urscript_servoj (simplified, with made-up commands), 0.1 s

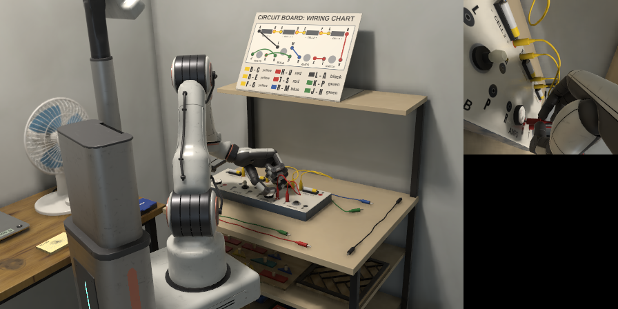R joints -50 23 116 -95 82 60, 526 192 815, 10 -71 -70, 99 -2 16, 0, tips 25 53 154, 26 80 156, 9 62 104, -14 57 93, -30 55 84. Torso joints 380. Camera -537 -967 1519, 56 75 -34, 79 -61 -5
servoj([-0.8670, 0.4094, 2.0249, -1.6542, 1.4397, 1.0513])
rq_move(255)
set_thumb([0.025, 0.053, 0.154])
set_index([0.026, 0.080, 0.156])
set_middle([0.009, 0.062, 0.104])
set_ring([-0.014, 0.057, 0.093])
set_little([-0.030, 0.055, 0.084])
set_torso([0.380])

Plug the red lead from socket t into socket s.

set_thumb([0.028, 0.073, 0.144])
set_index([0.030, 0.061, 0.145])
set_middle([0.009, 0.062, 0.100])
set_ring([-0.014, 0.057, 0.090])
set_little([-0.029, 0.056, 0.080])
